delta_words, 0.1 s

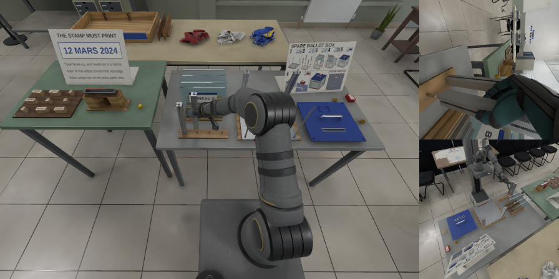R -71 645 579, 0 79 62, -100 0 0, 20, tips 14 23 104, 18 56 106, 3 55 105. Base. Head 0 56. Camera 819, 0 83 56, 100 0 0

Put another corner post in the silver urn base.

R up 21 close 15t502525490i499485495m501491497 B500500500
